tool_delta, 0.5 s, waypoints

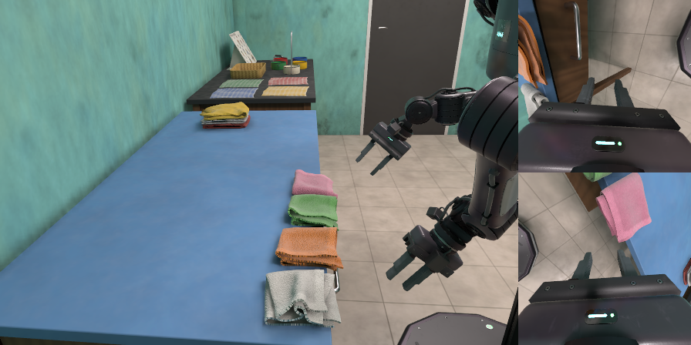R 302 456 1050, -58 81 13, -67 -56 50, 47. L 287 571 677, -60 80 7, 79 60 -10, 37. Base. Camera 1285, -2 41 91, 100 4 0

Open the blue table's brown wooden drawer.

R508515538474513452503 L553463585569500500500 B500500500
